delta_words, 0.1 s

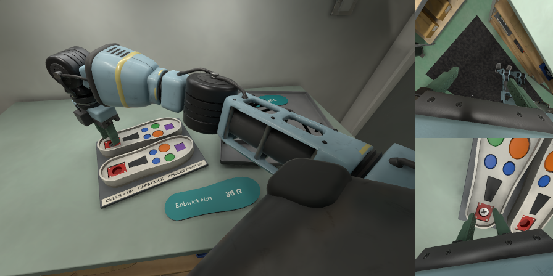R -290 362 383, 0 100 0, 84 0 -55, 38. L -514 102 -225, 0 100 0, 75 0 66, 110. Base. Head -41 44. Camera 422, 0 69 72, 100 0 0

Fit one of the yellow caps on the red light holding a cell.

R right 17 up 11 away 5 tipaway 0 open 6 L right 0
